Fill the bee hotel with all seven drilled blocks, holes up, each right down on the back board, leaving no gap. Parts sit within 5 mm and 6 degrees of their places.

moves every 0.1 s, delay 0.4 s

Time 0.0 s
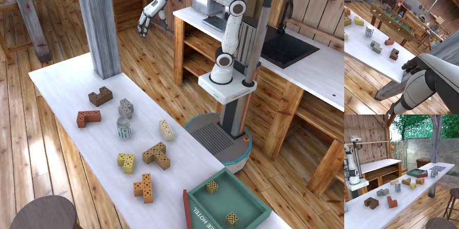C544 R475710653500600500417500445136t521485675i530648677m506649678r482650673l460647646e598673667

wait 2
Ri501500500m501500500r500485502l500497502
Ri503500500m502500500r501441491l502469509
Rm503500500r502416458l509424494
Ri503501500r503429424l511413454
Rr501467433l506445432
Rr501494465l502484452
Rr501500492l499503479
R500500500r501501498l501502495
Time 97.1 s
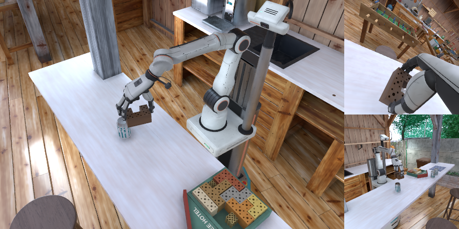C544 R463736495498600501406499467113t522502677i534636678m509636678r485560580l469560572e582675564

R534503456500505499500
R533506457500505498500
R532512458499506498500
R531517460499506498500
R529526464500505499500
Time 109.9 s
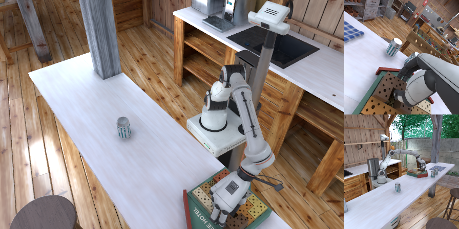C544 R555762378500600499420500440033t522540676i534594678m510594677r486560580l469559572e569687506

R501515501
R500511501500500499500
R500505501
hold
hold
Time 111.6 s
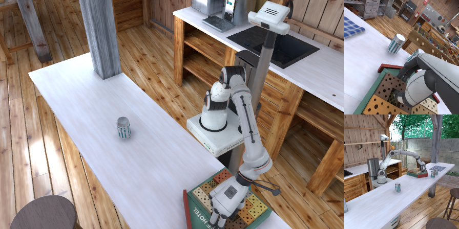C544 R555769378501600499420500440037t522537676i534596678m510596678r486560580l469559572e569688505

R500498501m499501500l501498508
R500490502t500494500i500506500m499506500r500500503
R500480504t500488500i500512500m500512500r500500503l500501504
R500467509t500484500i500516500m500516500l501500502
R501459515t500482500i500517500m500517500r499500503
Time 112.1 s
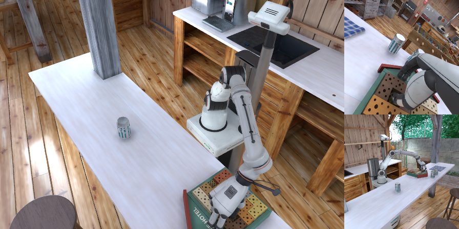C544 R555769378501600499420500440055t521528676i534604678m510605678r486558587l469557578e569688505

R502457525t500482500i500517500m500517500r499500503l501499501
R502462533t500482500i500518500m500518500
R502470537t500482500i499515500m500518500
R503478537t500484499i499514500m500516500r500500501
R503488530i500509499
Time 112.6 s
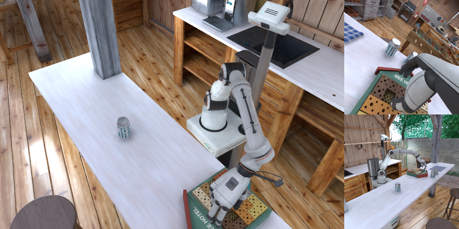C544 R555757381501600499420500440088t521512677i534621678m509621678r486557591l470556584e569685510

R502493520i500506499m500505500
R500498510
hold
hold
R500499501
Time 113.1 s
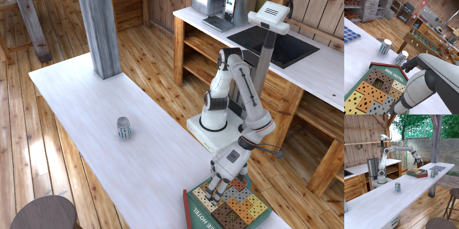C544 R556742398501600498420500440136t521485675i533646677m509648678r486557594l470555585e568677527

hold
hold
hold
hold
hold
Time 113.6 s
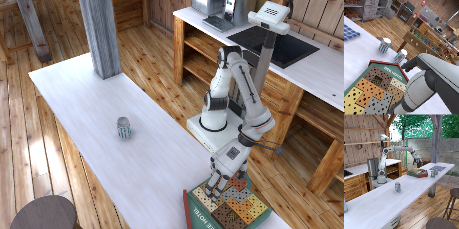C544 R556742401501600499420500440136t521485675i534649677m509649678r486557594l470555585e568677529

hold
hold
hold
hold
hold
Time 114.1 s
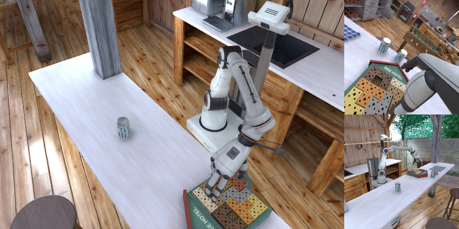C544 R556742401501600499420500440136t521484675i534649677m509649678r486557594l470555585e568677529

hold
hold
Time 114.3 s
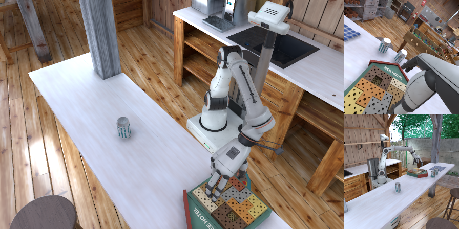C544 R556742401501600499420500440136t521484675i534649677m509649678r486557594l470555585e568677529

hold
hold
hold
hold
hold
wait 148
done
